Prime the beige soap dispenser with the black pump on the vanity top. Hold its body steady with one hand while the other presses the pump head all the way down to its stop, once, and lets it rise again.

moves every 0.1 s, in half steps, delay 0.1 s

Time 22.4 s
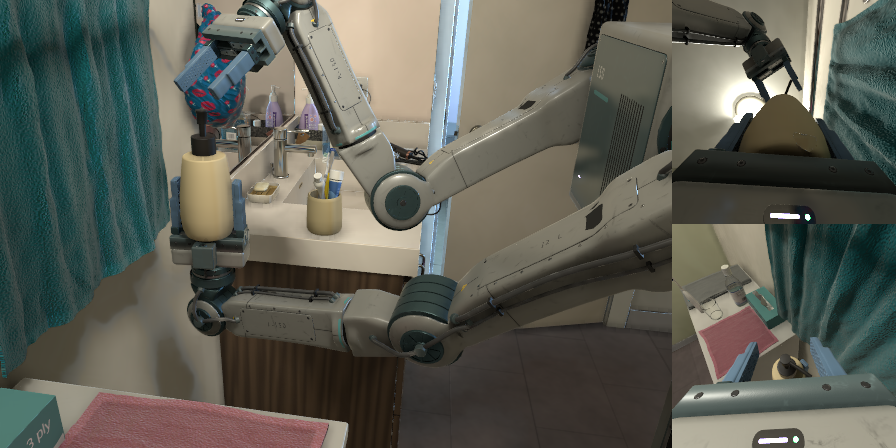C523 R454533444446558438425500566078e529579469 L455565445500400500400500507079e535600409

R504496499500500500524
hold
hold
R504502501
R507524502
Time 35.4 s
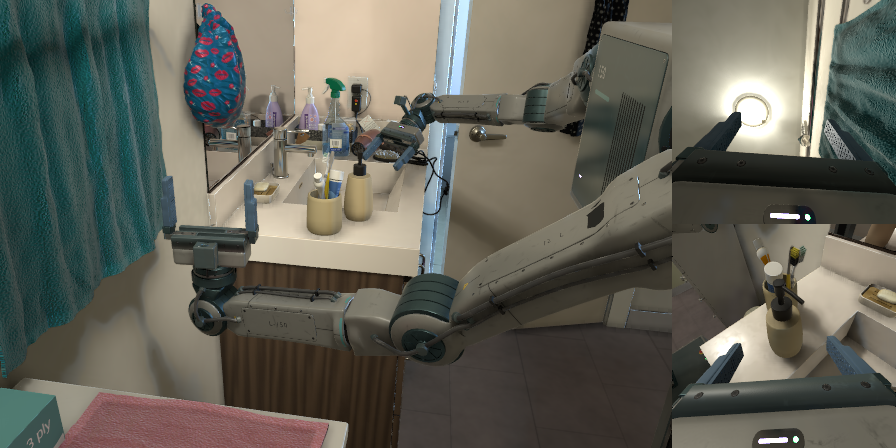C523 R531611618439558446434500575110e626565582 L455565446500400500400500507110e535600409

hold
hold
hold
hold
hold
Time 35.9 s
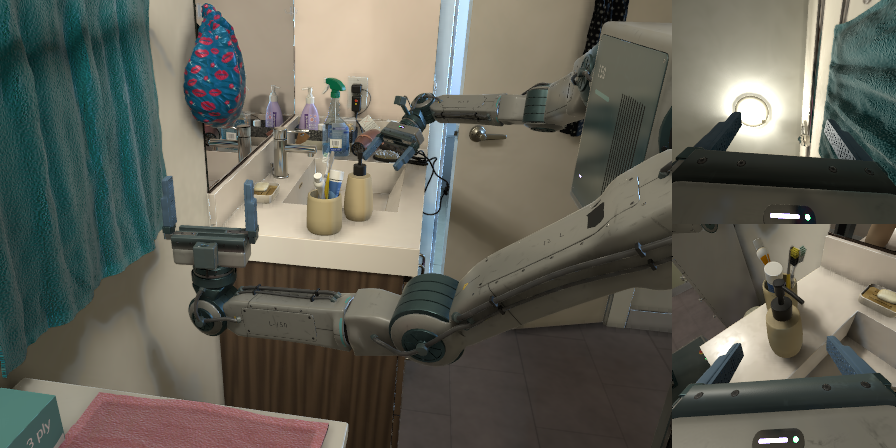C523 R531611618439558446434500575110e626565582 L455565446500400500400500507110e535600409

hold
hold
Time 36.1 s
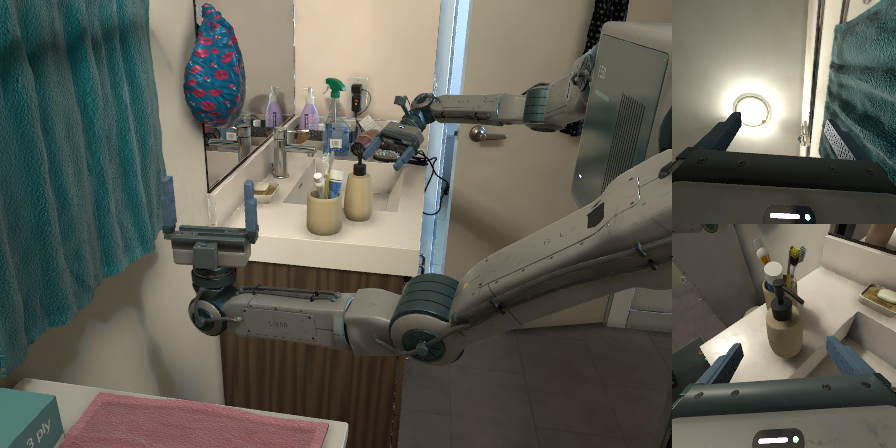C523 R531611618439558446434500575110e626565582 L455565446500400500400500507110e535600409

R503496497
done
